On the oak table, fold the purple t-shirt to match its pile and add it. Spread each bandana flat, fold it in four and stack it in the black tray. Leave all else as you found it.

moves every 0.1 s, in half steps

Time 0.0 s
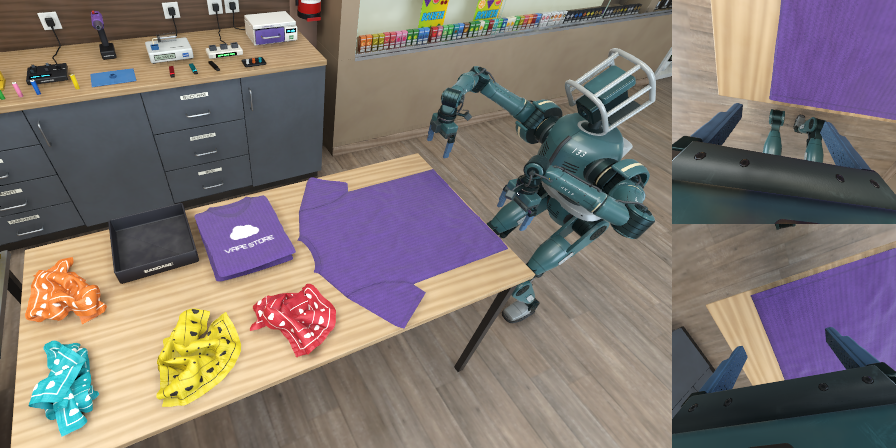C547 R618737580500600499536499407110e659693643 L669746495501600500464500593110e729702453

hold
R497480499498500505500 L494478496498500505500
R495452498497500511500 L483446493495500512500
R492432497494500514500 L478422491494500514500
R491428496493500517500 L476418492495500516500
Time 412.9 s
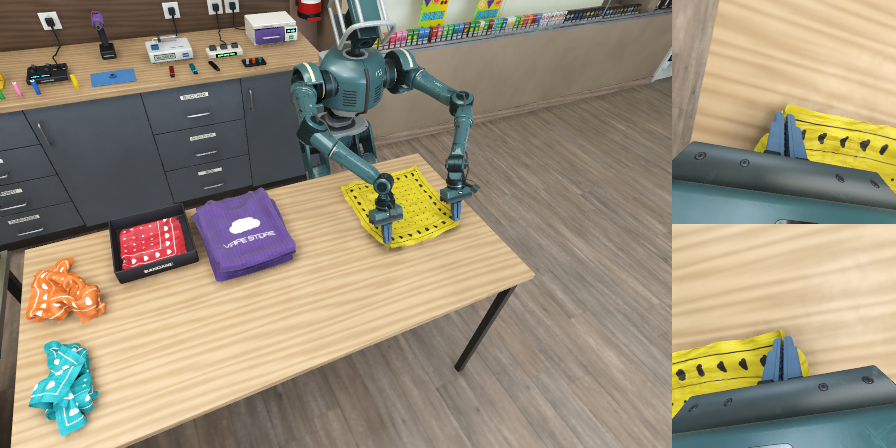C547 R566773485517591463410500457002e494697541 L634773517517591463409500458003e638702609

R510526477496500497500 L510526477
R511524478 L511524478497500499500
R508522480 L508522480
R505512488 L505512488
hold
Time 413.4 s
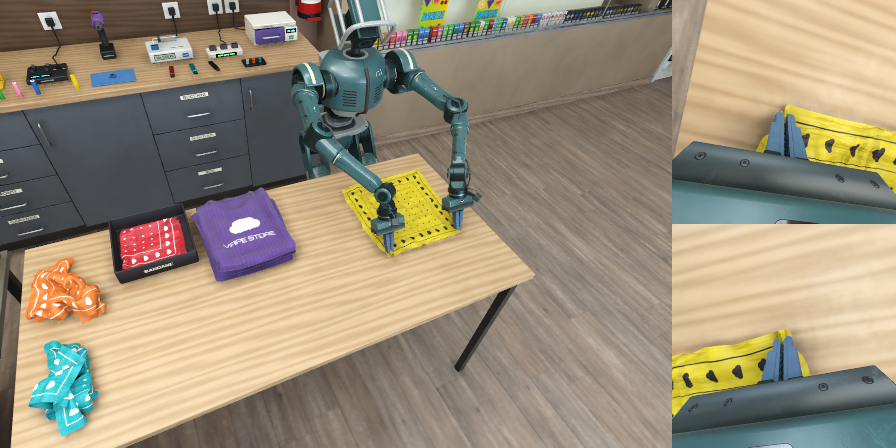C547 R568778481518591462409500457002e499703542 L637779513518591462409500458003e633707605

R501500502
hold
hold
hold
R497500499500500500510 L501502502500500500510
R497502499500500500522 L503502501500500500521
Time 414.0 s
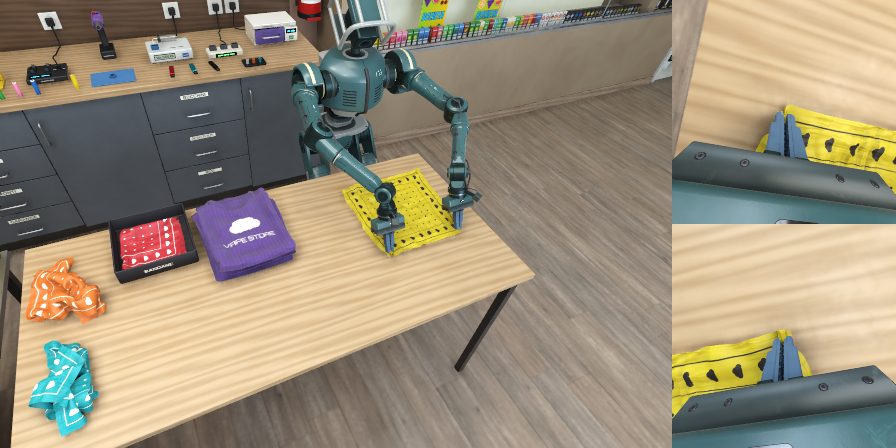C547 R568778481518591462409500458007e499703542 L637778513518591462409500458004e633707605

R496502497 L503504501
R497500499500500500510 L503498501500500500513
R497478499501498502500 L504478503502502499500
R496458500502496504500 L504458503503504501500
R496450500504496503500 L502452504504504500500e505466502
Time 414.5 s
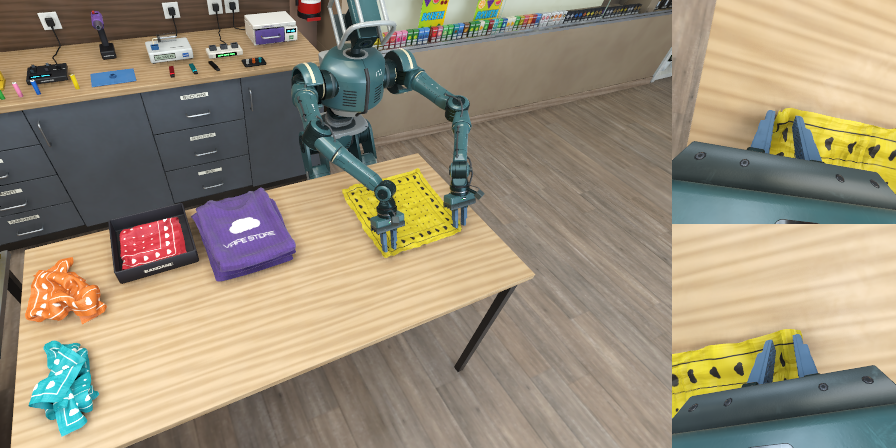C547 R567774481517591463410499456026e498700542 L638774513517591463409500459026e635705606

R494454501505494504503 L500456504506506499503e504470503
R496464505504486507500 L499464507508514498500e505480506
R493474508503476510500 L501474511510524497500
R491480514504470512500 L500480518511530495500
R488482520504468512503 L494482523512532494503
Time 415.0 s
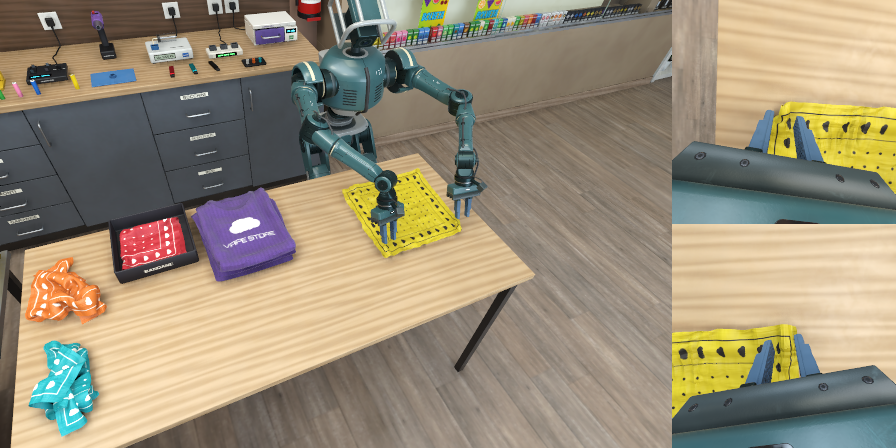C547 R565765482516594469419494442029e496695541 L638765516514594467403505475029e637700607

R484480526504468512500 L491480530512532494500
R482482532505468513500 L491482534511532495500
R484488526504472512500 L491488531509528495500
R489492522503478510500 L494492523509522495500
R488494520502482508500 L492492520507518496500
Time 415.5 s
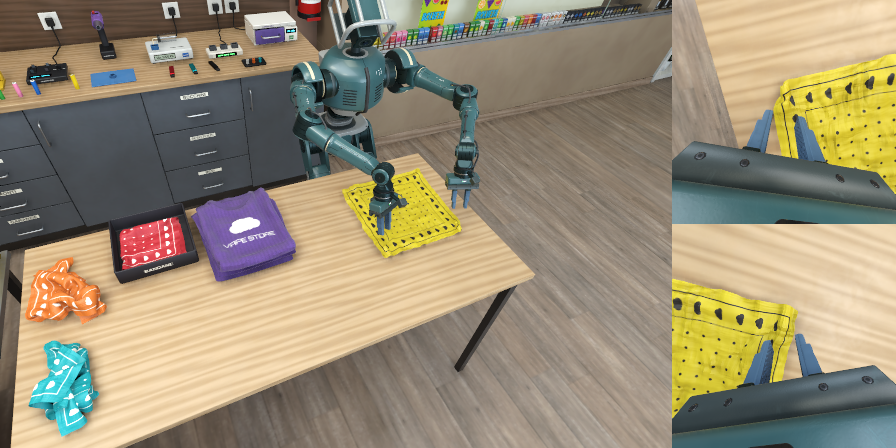C547 R561760489514596475439489422032e490691541 L635761524510596474401512503032e641696611

R490494521501482506503 L492494520507518496503
R490496521502482508500 L493496522507518496500e506486508
R489498519504482507500 L493496522507518496500
R489498519504482507500 L493496522507518496500
R489496519502482508500 L493498522507518496500
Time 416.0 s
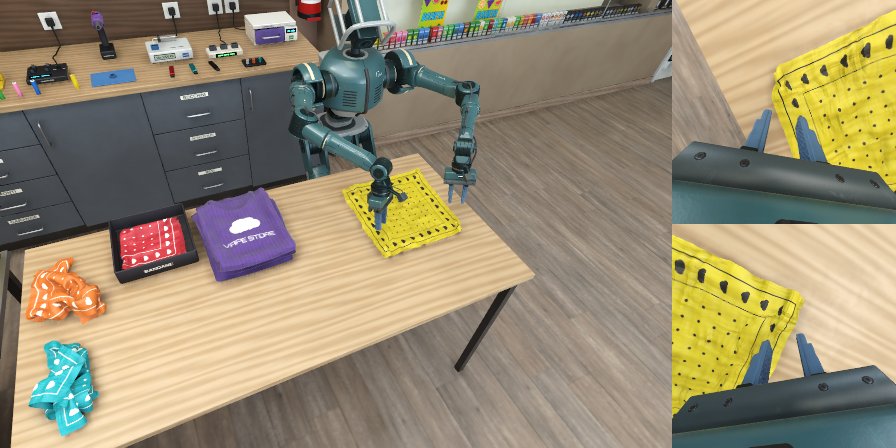C547 R558759495511597479454486412035e487690541 L633760530509597478403514521035e643694614

R489498519502482508500 L494498519505520497500
R490498516503482505500 L493498517506520499500
R490500516503480505500 L493500517506518499500
R490500516503480505500 L494500519506518499500
R493500517505480504500 L494500519506518499500
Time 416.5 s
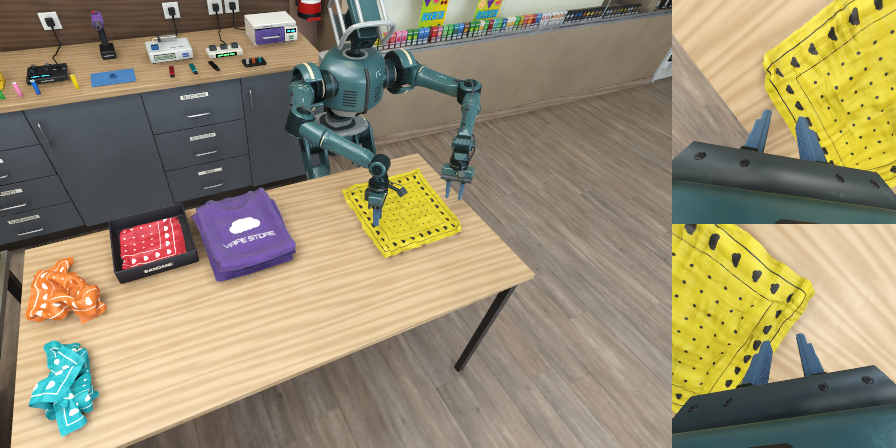C547 R556759499509598483472486405035e484689541 L631760535507598482409514539035e645693616

R492500515505482504503 L495500516506520499503
R490502516505482504500 L494500514504520500500
R491502518505480504500e492492502 L493502517504520500500
R489502522505474504500 L492502524509526500500
R486502525505468506500 L490502528509532500500
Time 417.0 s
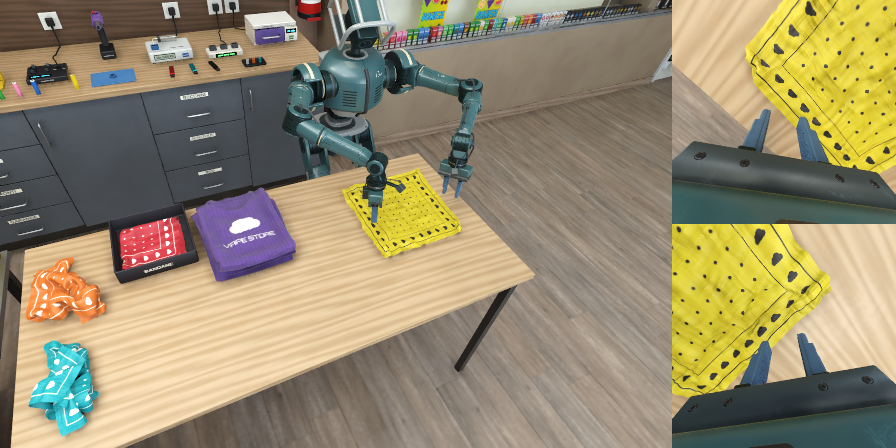C547 R553759504508599488492489401038e481688541 L629760540504599487419511558038e647694618

R485504528508466507500 L488504529509534500500e507496510
R487504527508466507500 L489506531510534502500e505496506
R487506527506468508500 L490506528509532500500
R488508524505470506503 L490508525509530500500
R487508523505472506500 L492508524509528500500
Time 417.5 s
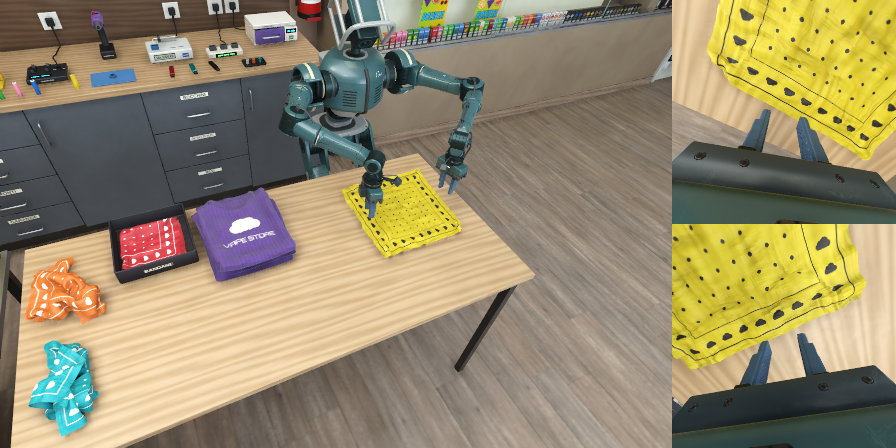C547 R549761512504600496524495403038e479689541 L626761548501600494441505580038e649693620

R489508522505474506500 L491508522507526501500
R490508521505476504500 L490510521507522501500
R493508517505480504500 L493508517506520499500
R496506509504488503500 L494504510
L497502504500504500500
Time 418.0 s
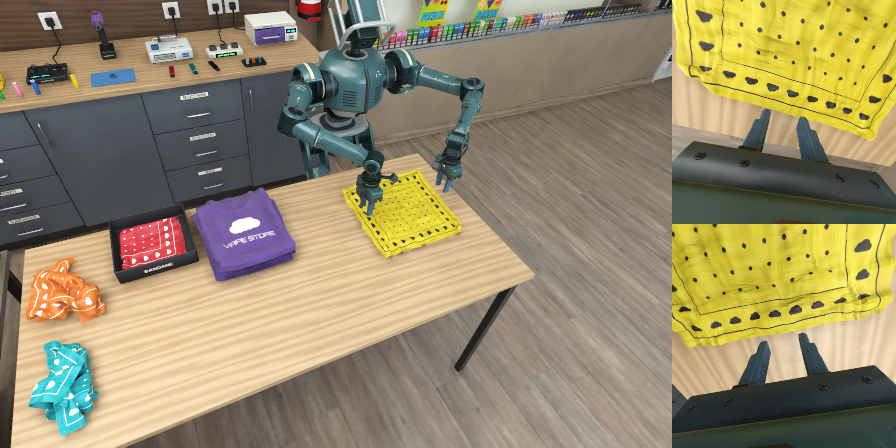C547 R547763516500600500543500410041e478689541 L624763553500600500457500590038e650694621

hold
R500500500
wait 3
R498498501 L499498498
hold
R500500500
hold
hold
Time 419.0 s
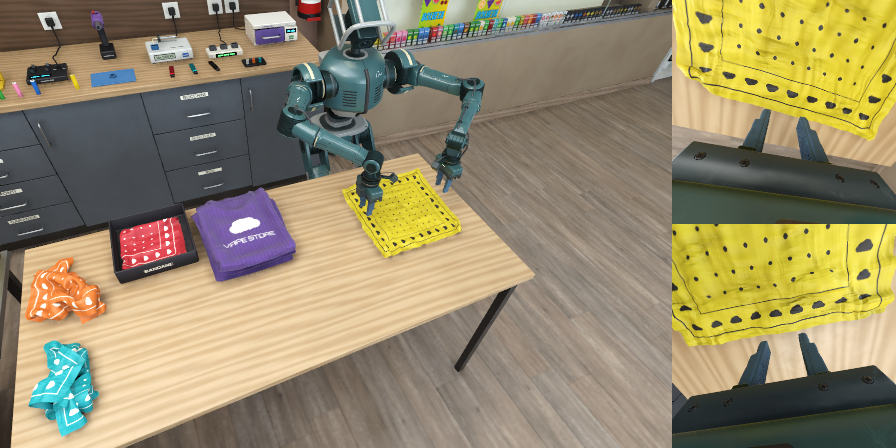C547 R547762516500600500543500409041e477689541 L624763552500600500458500591038e650694621

R500512500 L503512501
R500524500500502500500 L504524500500502500500
R500532500 L507532501
R503534501500502500500 L505536502500502500500e499510498
R503538501500502500500 L504538503500504500500
